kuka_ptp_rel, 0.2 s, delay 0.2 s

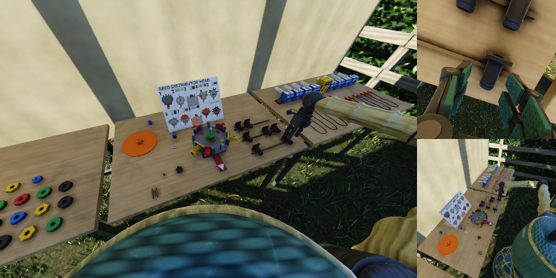R joints 103 74 66 100 92 78 4, 682 -546 885, -1 0 -100, 37 -93 -1, 50. Torso joints 646. Base. Head -4 48. Camera 129 -8 1493, 67 -4 -74, -6 -100 0

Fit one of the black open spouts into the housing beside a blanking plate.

PTP_REL {A1 -0.05, A2 0.00, A3 -0.02, A4 -0.21, A5 0.22, A6 0.05, A7 0.06}
